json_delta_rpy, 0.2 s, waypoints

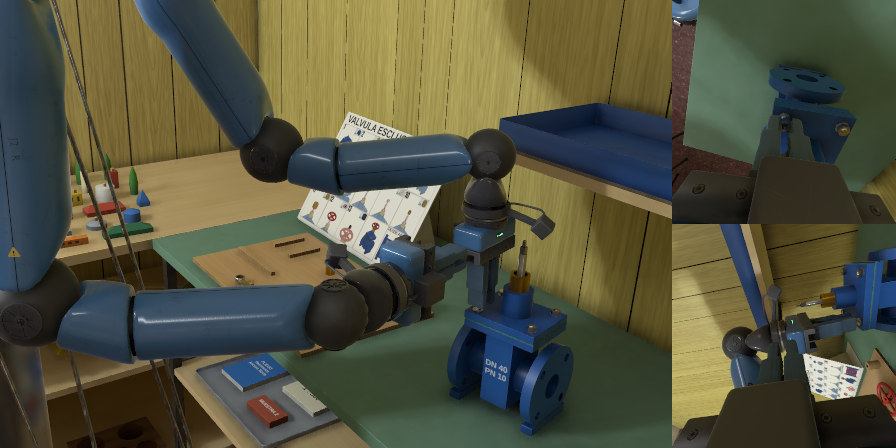R 521 -16 1091, 68 73 0, 0 0 -100, 7. L 591 120 969, 4 0 -100, 68 73 3, 12. Base. Camera 373 -938 1497, 0 93 -37, 100 1 2

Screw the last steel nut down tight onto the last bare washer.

{"right": {"position": {"x": -0.2, "y": 0.1, "z": 0.1}, "grip": 0.09}, "left": {"position": {"x": 0.2, "y": 0.0, "z": -4.3}, "rotation": {"roll": 0.1, "pitch": 0.0, "yaw": -0.1}, "grip": 0.11}}
